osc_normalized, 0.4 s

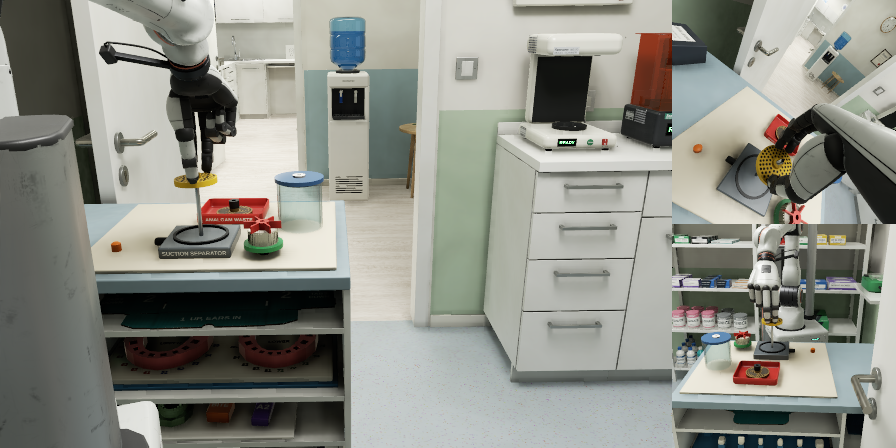R 538 -214 162, -1 0 -100, 96 -27 -1, 51, tips 21 28 177, 34 98 179, 9 103 178, -14 61 80, -31 60 72. Base. Camera -517 -143 397, 90 -29 -32, -31 -95 -1

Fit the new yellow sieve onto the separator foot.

[-0.001, -0.006, -0.123, 0.000, 0.000, 0.000, 0.47, 0.000, 0.000, 0.000, 0.000, 0.000, 0.000, 0.000, 0.000, 0.000, 0.000, 0.000, 0.000, 0.000, 0.000, 0.000, 0.000, 0.000, 0.000]
